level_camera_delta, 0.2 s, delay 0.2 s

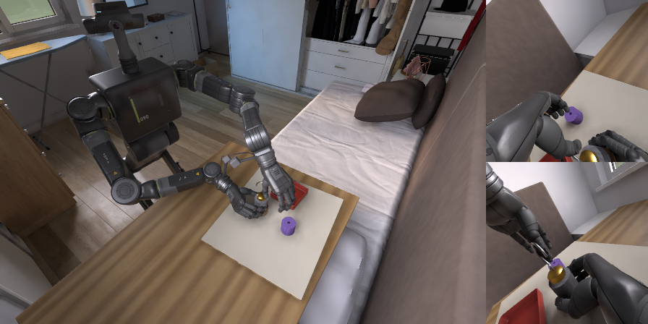R 40 724 555, 92 40 -2, 1 -7 -100, 38, tips 16 19 124, 21 71 125, 5 72 125, -12 73 121, -28 68 109. L 77 653 508, 0 100 0, -61 0 79, 57, tips 17 -10 124, 21 -82 125, 4 -83 125, -12 -83 122, -28 -85 110. Base. Camera 779, -3 68 73, 100 4 0

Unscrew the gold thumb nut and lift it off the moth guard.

R499505499501500501485t500530491i499485496m499490497r500496499l500500500 L480500532499523500498t498497500i500500500m500500500r500500500l500500500 B500500500
